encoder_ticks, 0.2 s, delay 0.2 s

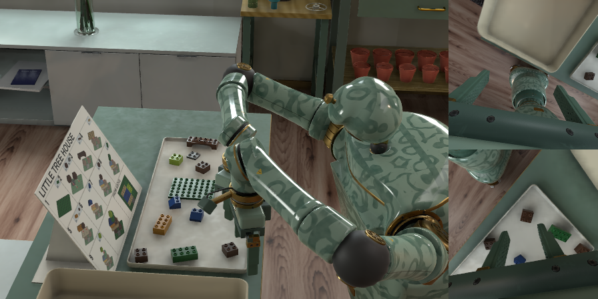R joints 123 42 -94 126 -110 108 -83, 419 -146 932, 0 0 -100, 75 66 0, 48. L joints 143 39 -99 106 162 -119 107, 462 164 1059, 0 0 -100, 0 -100 0, 110. Torso joints 189. Base. Camera 720 1307 2002, -16 -84 -52, -98 18 1
3445,2527,984,3480,802,3277,1108,48,3677,2491,919,3257,3890,700,3263,110,189,0,0,2048

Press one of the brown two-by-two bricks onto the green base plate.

3357,2529,954,3483,715,3230,1319,48,3677,2491,919,3257,3890,700,3263,110,189,0,0,2048
